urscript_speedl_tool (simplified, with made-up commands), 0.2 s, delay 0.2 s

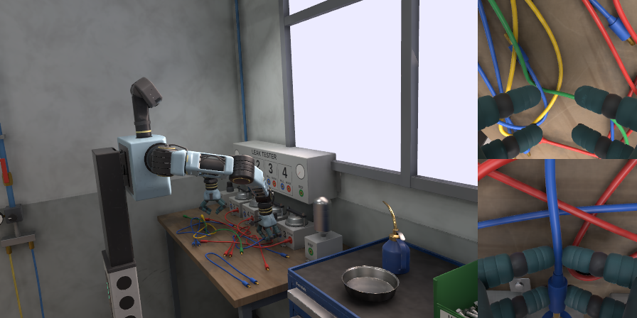R 91 655 1554, 7 100 2, -47 1 88, 2, tips 18 -8 107, 19 10 107, -19 12 107, -19 -12 106. L -169 581 1758, 0 100 0, 100 0 -4, 23, tips 19 20 109, 19 -20 109, -19 -20 109, -19 20 109. Base. Camera 674, -1 17 99, 100 7 0

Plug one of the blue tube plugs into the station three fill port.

right: speedl(in_tool([-0.033, -0.004, 0.002, 0.00, 0.00, 0.00]), a=5)
right: rq_move(255)
right: set_thumb([0.000, 0.000, 0.000])
right: set_index([0.000, 0.000, 0.000])
right: set_middle([0.000, 0.000, 0.000])
right: set_ring([0.000, 0.000, 0.000])
left: speedl(in_tool([0.000, 0.000, 0.000, 0.00, 0.00, 0.00]), a=5)
left: rq_move(201)
left: set_thumb([0.000, 0.000, 0.000])
left: set_index([0.000, 0.000, 0.000])
left: set_middle([0.000, 0.000, 0.000])
left: set_ring([0.000, 0.000, 0.000])
set_base([0.000, 0.000, 0.00])
